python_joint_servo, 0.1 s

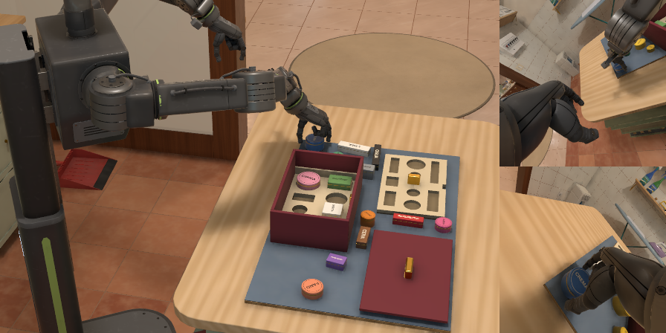R joints 87 7 -114 70 55 -64 96, 625 -9 36, 0 0 -100, 97 -26 0, 42, tips 12 2 104, 12 76 105, 6 36 62, -8 34 56, -18 32 50. L joints 97 67 -91 131 65 -70 57, 464 199 212, 0 0 -100, -98 22 0, 32, tips 13 -8 104, 12 -70 106, 5 -37 62, -9 -34 55, -18 -33 50. Torso joints 747. Base. Camera -162 -1744 1180, 28 79 -54, 94 -34 -2
right.servo_j([1.524, 0.120, -1.995, 1.225, 0.960, -1.112, 1.672])
right.gripper.move(0.042)
right.move_thumb(0.012, 0.002, 0.104)
right.move_index(0.012, 0.076, 0.105)
right.move_middle(0.006, 0.036, 0.062)
right.move_ring(-0.008, 0.034, 0.056)
right.move_little(-0.018, 0.032, 0.050)
left.servo_j([1.696, 1.169, -1.588, 2.290, 1.142, -1.222, 0.987])
left.gripper.move(0.032)
left.move_thumb(0.013, -0.008, 0.104)
left.move_index(0.012, -0.070, 0.106)
left.move_middle(0.005, -0.037, 0.062)
left.move_ring(-0.009, -0.034, 0.055)
left.move_little(-0.018, -0.033, 0.050)
torso.move(0.747)
base.move(0.000, 0.000, 0.000)

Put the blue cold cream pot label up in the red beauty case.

right.gripper.move(0.037)
right.move_thumb(0.012, 0.006, 0.104)
right.move_index(0.012, 0.071, 0.105)
right.move_middle(0.006, 0.037, 0.062)
right.move_little(-0.018, 0.033, 0.049)
left.move_thumb(0.012, -0.008, 0.104)
left.move_ring(-0.009, -0.034, 0.054)
left.move_little(-0.017, -0.033, 0.050)
